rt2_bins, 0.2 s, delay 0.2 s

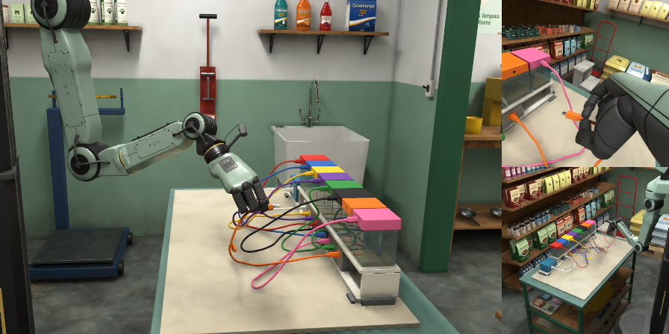R 491 -374 193, 42 -6 -91, -2 -100 6, 0, tips 23 45 129, 27 64 131, 8 53 83, -13 49 74. Base. Camera 31 -1440 595, 37 90 -24, 93 -37 2

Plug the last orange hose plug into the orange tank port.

0 160 118 126 129 129 115 255 128 128 128 128 128 128 128 128 128 128 128 128 128 128 128
